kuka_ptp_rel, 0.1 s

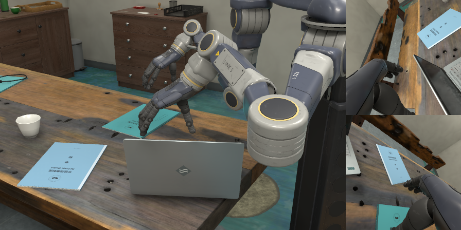R joints 95 20 -31 112 56 -105 -60, 321 -443 215, 16 -7 -98, 93 34 12, 96, tips 15 -12 123, 21 106 124, 4 106 125, -13 107 122, -28 104 102. L joints 39 77 -85 127 48 -87 66, 402 67 280, 1 0 -100, -96 30 -1, 96, tips 15 12 123, 21 -106 124, 4 -106 125, -13 -107 122, -28 -104 102. Torso joints 614. Camera 577 923 698, -20 -90 -40, -98 22 -1

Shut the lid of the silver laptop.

R: PTP_REL {A1 -1.47, A2 0.07, A3 -0.77, A4 -4.31, A5 -1.33, A6 2.26, A7 -3.16}
L: PTP_REL {A1 0.56, A2 -0.38, A3 -0.84, A4 0.40, A5 -0.59, A6 0.32, A7 -0.11}
